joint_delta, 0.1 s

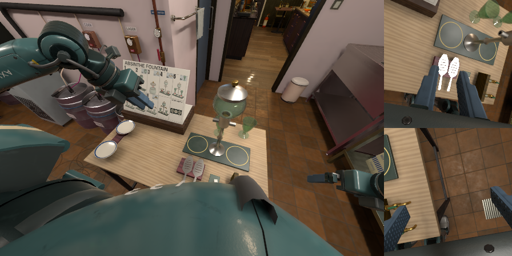R joints 55 88 -67 136 -115 69 51, 363 -327 243, 34 1 -94, 1 -100 -1, 110. L joints 81 91 -63 138 -84 74 57, 356 279 382, 40 -26 -88, 7 -94 32, 25. Torso joints 496. Base. Head 20 49. Camera 103 27 642, 62 23 -75, 35 -94 0

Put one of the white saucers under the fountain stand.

R500499500500500501501500 L507648413512527397418500
